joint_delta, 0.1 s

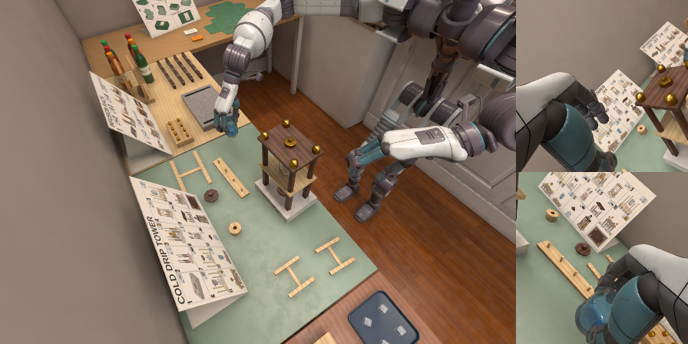R joints 93 69 -75 103 70 -51 18, 747 -373 151, 0 0 -100, 94 34 0, 47, tips 21 21 153, 34 88 154, 9 89 155. L joints 129 70 -94 123 75 -42 29, 684 196 393, 29 -19 -94, -77 54 -34, 47, tips 21 -25 153, 33 -92 155, 9 -92 154. Torso joints 469. Base. Camera 1063 317 861, -31 -49 -82, -81 58 -4

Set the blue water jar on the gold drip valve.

R540487501536491448551485t502520497i499490498m500490497 L500501500501500500500501t500500500i500500500 B500500500
